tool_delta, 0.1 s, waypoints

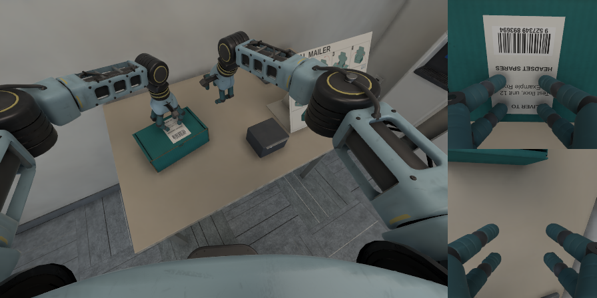R -29 455 555, -26 91 32, -57 -41 72, 49, tips 19 -32 131, 19 33 131, -19 33 131, -19 -33 131. L -201 510 452, -2 100 3, -78 0 -62, 34, tips 18 25 131, 19 -25 131, -19 -25 131, -19 25 131. Base. Head -3 57. Camera 609, 0 84 54, 100 0 0

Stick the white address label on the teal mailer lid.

R500501501499500500501t500500500i500500499m500500500r500500499 L532500499499500500501t500500500i500500500m500500500r500499500 B500500500 E497500
